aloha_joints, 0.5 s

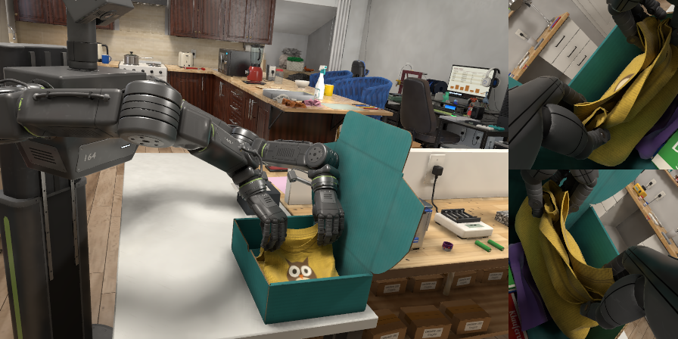R joints 100 -2 -119 88 61 -80 115, 542 47 876, 8 -9 -99, 94 -31 10, 4, tips 11 32 104, 16 49 105, 3 49 106, -11 43 102, -23 43 92. L joints 58 29 -48 69 81 -66 -42, 635 130 876, 8 -9 -99, -43 90 -11, 3, tips 17 -33 103, 16 -51 105, 4 -48 105, -10 -45 102, -23 -46 92. Torso joints 673. Base. Camera 772 -693 1302, -34 89 -31, 92 39 9
[1.016, 0.510, -0.830, 1.205, 1.419, -1.155, -0.739, 0.04, 0.017, -0.033, 0.103, 0.016, -0.051, 0.105, 0.004, -0.048, 0.105, -0.010, -0.045, 0.102, -0.023, -0.046, 0.092, 1.754, -0.030, -2.070, 1.536, 1.068, -1.395, 2.015, 0.05, 0.011, 0.032, 0.104, 0.016, 0.049, 0.105, 0.003, 0.049, 0.106, -0.011, 0.043, 0.102, -0.023, 0.043, 0.092, 0.673, 0.000, 0.000, 0.000]

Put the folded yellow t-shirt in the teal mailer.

[0.976, 0.554, -0.837, 1.235, 1.422, -1.173, -0.749, 0.00, 0.016, -0.052, 0.094, 0.017, -0.038, 0.100, 0.004, -0.043, 0.102, -0.010, -0.044, 0.102, -0.023, -0.046, 0.092, 1.680, -0.061, -2.041, 1.513, 1.035, -1.411, 2.044, 0.00, 0.015, 0.053, 0.094, 0.016, 0.037, 0.101, 0.004, 0.040, 0.102, -0.011, 0.043, 0.102, -0.023, 0.043, 0.092, 0.672, 0.000, 0.000, 0.000]
